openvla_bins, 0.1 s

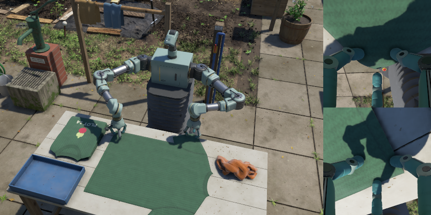R -290 181 2020, -1 74 68, -25 -66 71, 50, tips 0 -33 146, 28 16 146, -29 16 147. L 212 184 2021, 0 74 68, -98 14 -15, 50, tips 0 33 147, 28 -17 147, -29 -16 146. Base. Camera 1523, 1 -73 -68

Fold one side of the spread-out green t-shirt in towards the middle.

128 128 128 128 128 128 89 128 128 128 128 128 128 128 128 128 128 129 127 128 128 128 90 128 128 128 128 128 128 128 128 128 128 128 128
